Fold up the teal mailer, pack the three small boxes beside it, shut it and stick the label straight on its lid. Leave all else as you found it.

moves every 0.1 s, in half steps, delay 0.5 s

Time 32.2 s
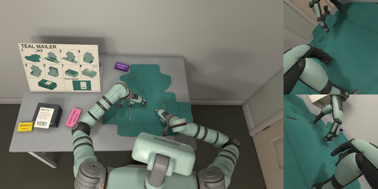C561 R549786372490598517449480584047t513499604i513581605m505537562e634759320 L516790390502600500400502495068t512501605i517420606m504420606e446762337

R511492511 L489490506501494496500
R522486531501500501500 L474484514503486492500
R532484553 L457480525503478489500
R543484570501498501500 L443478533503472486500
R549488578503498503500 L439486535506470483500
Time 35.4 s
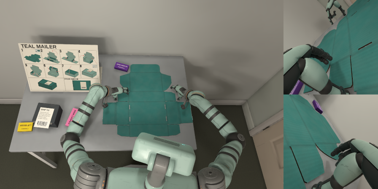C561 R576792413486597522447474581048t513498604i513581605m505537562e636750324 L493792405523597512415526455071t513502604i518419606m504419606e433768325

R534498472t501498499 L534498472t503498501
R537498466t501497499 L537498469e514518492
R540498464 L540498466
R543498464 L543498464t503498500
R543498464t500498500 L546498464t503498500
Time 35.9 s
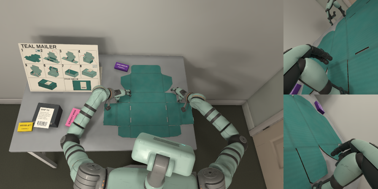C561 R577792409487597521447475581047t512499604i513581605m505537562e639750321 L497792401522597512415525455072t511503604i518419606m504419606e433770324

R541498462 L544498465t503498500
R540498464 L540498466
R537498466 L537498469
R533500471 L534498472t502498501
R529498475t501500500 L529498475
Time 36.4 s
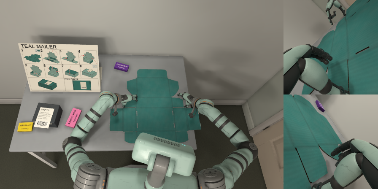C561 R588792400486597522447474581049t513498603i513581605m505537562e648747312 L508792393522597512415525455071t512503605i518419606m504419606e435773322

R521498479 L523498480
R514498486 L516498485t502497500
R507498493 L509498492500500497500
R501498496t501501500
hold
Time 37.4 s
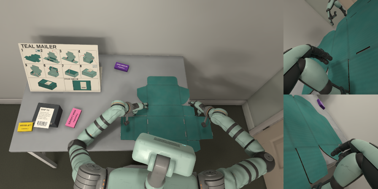C561 R602792388486597521447475581049t512497604i513581605m505537562e657738299 L523792381523597512415526455071t513503604i518419606m504419606e440778320

R455476437500508500500t500506499i501497500 L490482510496526516500t498502500
R451476433500508500500t499498500i500501499 L490484510496528516500
R450474432500508500500t500501499i500501500 L490482510496528516500e514464540
R450474432499508501500t500509496i501492497m500500499 L490482510496528516500
R454476436499508501500t500499499i500500499m501500500 L490484510496528516500
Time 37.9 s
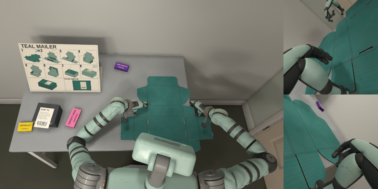C561 R600788385486597522448474582034t513507596i513569594m505537562e658736298 L522789382520598510411522460068t514500605i518419606m504419606e440775323

R458478440500508500500t500501499i500498499 L491484508496526516500
R465482453t500497499i499503500m500500501 L494488503497516508500
R464486466e472596488
R478490474499502501500i500501500e444662465
R497496483e455610468
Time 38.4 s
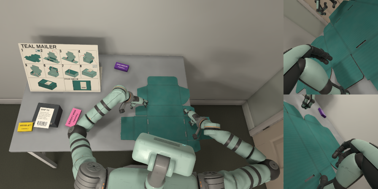C561 R587782367488597523455474586025t513513592i514565592m505537562e660738290 L519785385506600502401506485071t513502605i518419606m504419606e441764334

Re482536490
hold
hold
L499498499
hold
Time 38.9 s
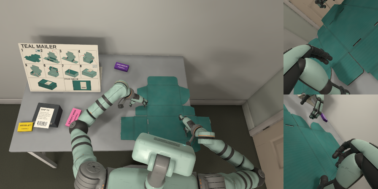C561 R579778356488597523459474587028t513511591i513567592m505537563e654758286 L518784386501600500400501495071t513502605i518419606m504419606e443758338

B497494501
B491483505
B484470508
B479460510
B476453512
B475451513
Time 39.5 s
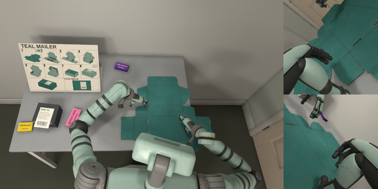C561 R579778356489597523459474587029t513511591i513567592m505537563e652762284 L518784386501600500400501495071t513502605i518419606m504419606e443759339

B476453513
B480460511
L494498500500500500500 B485470508
R493496501 B491483504
hold
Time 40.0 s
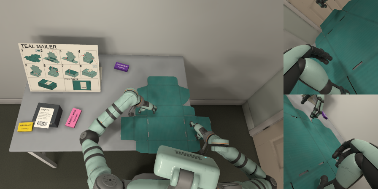C561 R596778347488597523456474586029t513511591i513567592m505537563e668762278 L533783374501600500400501491071t513502605i518419606m504419606e458759326

hold
L494500500
hold
hold
hold
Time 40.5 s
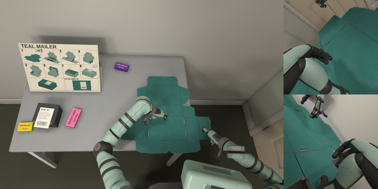C561 R610778340487596523453474584029t513511591i513567592m505537563e686763274 L546783365500600500401500488071t513502605i518419606m504419606e474759313

hold
hold
hold
hold
R480504497500502500500e424602491 L500508500
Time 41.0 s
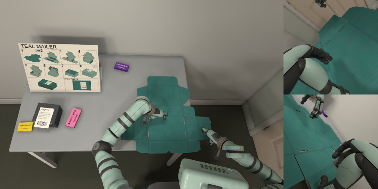C561 R609778340487597522453474584029t513511591i513567592m505537563e686762273 L545783366501600500401501488071t513502605i518419606m504419606e474759313

R462510495499506499500e349668483 L499518504
R451514492497508497500e330640484 L497524506
R431520489497510497500e340594491 L496528507
R414526486497512497500e373556499 L499530507
R410526479497512497500 L500526503
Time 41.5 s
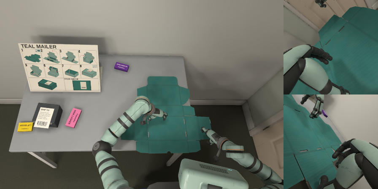C561 R608778340487597523453474584029t513511591i513567592m505537563e686762273 L545784366501600500401501488071t513502605i518419606m504419606e474759313

R415524468499510499500 L500520500
R426522450501506501500 L500514497
R438522443506500503500 L500508497
R454526450510498504500 L500510497
R469528466515498507500e541494474 L501512499m500501500
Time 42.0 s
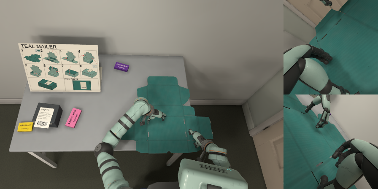C561 R590785338491597521461477589029t513511591i513567592m505537563e646794269 L545792368501600500401501488071t513502605i518419606m504419606e477762312

R486526480523498512500e565486481
R496522490527496513500e572482482
R500520494530496513500e564480482 Lt501499500
R500518494525496512500 Lm500500501
R499510496515496507500 Li499500500m500500502
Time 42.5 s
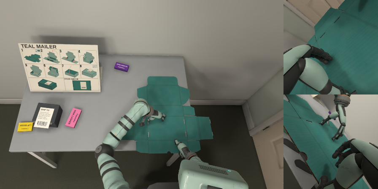C561 R572792326490596527464471589029t513511591i513567592m505537563e636798261 L545794368502600501401502488071t512502605i518419606m503419605e477764311

hold
Lt501498500
hold
Lt501498501
Lm499500502
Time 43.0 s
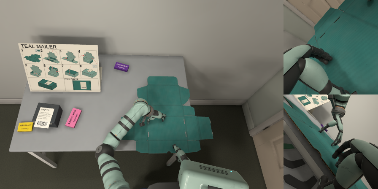C561 R570798323479585548466448578029t513511591i513567592m505537563e652794255 L545794368502600501401502488071t512503604i518419606m504419604e477764311

R501496501 Lt501497501
R503496503
Li501500500
Lm500499502
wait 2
R500498508 L499516499m499499501
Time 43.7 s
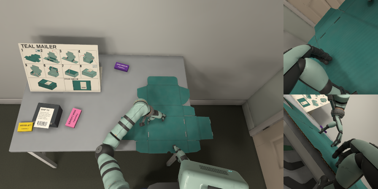C561 R570798324478585549466447577029t513511591i513567592m505537563e654793255 L545794368502600501401502488071t513503605i517419606m503420605e477764311

R498498521500496500500 L499522499499500501500t501497500
R498500524500494500500 L499524499m499499501
R500500523500492500500
R500494517
R500488508
R500478503496500499500 L499522499m499498502
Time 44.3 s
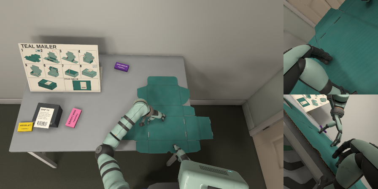C561 R570798325478585549465447577029t513511591i513567592m505537563e654793256 L545794368503600501401503488070t513503605i518419606m504419605e477764311

R500468503493500496500
R498460510490500496500e478504535 Lt501496502
R498452518486500494500e468506548
R498450527483500491500t499502499e451506556 Lt502495502
R497454540480500488500 Lt502495501
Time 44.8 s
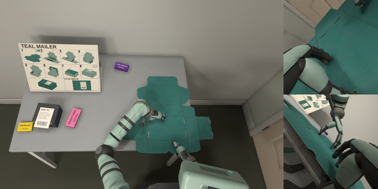C561 R570797329476585547462447576029t513511591i513567592m505537563e655792262 L545794368504600501401504488071t512503604i518419606m503420605e477764311

R495462549480500488500t498503498
R495470555480500488500t498503498 Lt502495500m500497501
R497480559482500490500t498503498
R498492561483500491500 Lm500497501
R498504558485500493500
